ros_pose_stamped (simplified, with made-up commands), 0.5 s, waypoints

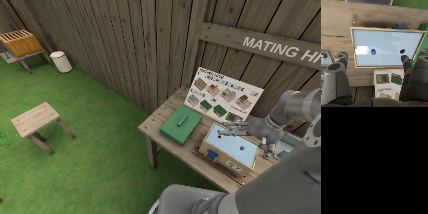R 378 -184 991, 5 7 -100, 48 87 8, 152, tips 0 -90 177, 30 123 159, 0 89 178, -30 124 157. Base. Head 9 47. Camera 19 169 1566, 67 11 -73, 16 -99 0
pose: {position: {x: 0.3785, y: -0.1838, z: 0.9910}, orientation: {x: 0.247, y: 0.968, z: 0.040, w: 0.013}}
gripper: {position: 0.1523}
thumb: {thumb_x: 0.0000, thumb_y: -0.0900, thumb_z: 0.1768}
index: {index_x: 0.0303, index_y: 0.1227, index_z: 0.1588}
middle: {middle_x: 0.0000, middle_y: 0.0894, middle_z: 0.1784}
ring: {ring_x: -0.0303, ring_y: 0.1243, ring_z: 0.1571}
base: {forward: 0.0000, left: 0.0000, turn_left: 0.000}
head: {pan: 0.157, tilt: 0.819}

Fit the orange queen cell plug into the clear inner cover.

pose: {position: {x: 0.3730, y: -0.2031, z: 1.0061}, orientation: {x: 0.291, y: 0.956, z: 0.039, w: 0.015}}
gripper: {position: 0.1304}
thumb: {thumb_x: 0.0000, thumb_y: -0.0772, thumb_z: 0.1755}
index: {index_x: 0.0303, index_y: 0.1250, index_z: 0.1572}
middle: {middle_x: 0.0000, middle_y: 0.0746, middle_z: 0.1778}
ring: {ring_x: -0.0303, ring_y: 0.1245, ring_z: 0.1569}
head: {pan: 0.156, tilt: 0.817}
